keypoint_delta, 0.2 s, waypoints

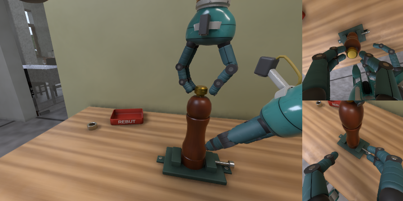R 148 152 222, -28 75 60, 90 0 43, 71, tips 0 -45 146, 12 43 147, -12 43 147. L 113 72 303, -1 100 0, 82 0 -58, 32, tips 0 25 145, 12 -24 147, -12 -25 147. Base. Head 20 19. Camera 293, 0 33 94, 100 0 0

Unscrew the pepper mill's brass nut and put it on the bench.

R500500500497499498505499502t500500500i500500500m500500500 L500500500460499473540500526t500500500i500500500m500500500 B500500500
